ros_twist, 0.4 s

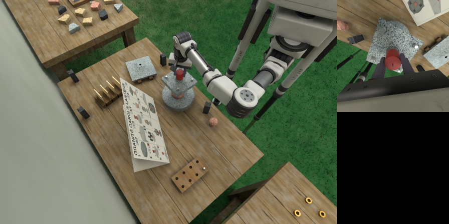R 381 -415 236, -1 0 -100, 18 -98 0, 39. Base. Camera 1000 -212 1042, -42 -18 -89, -40 92 0

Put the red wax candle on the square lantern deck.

twist: {linear: {x: 0.000, y: 0.000, z: -0.010}, angular: {x: -0.02, y: -0.01, z: 0.00}}
gripper: {position: 0.029}
cmd_vel: {linear: {x: 0.000, y: 0.000}, angular: {z: 0.000}}
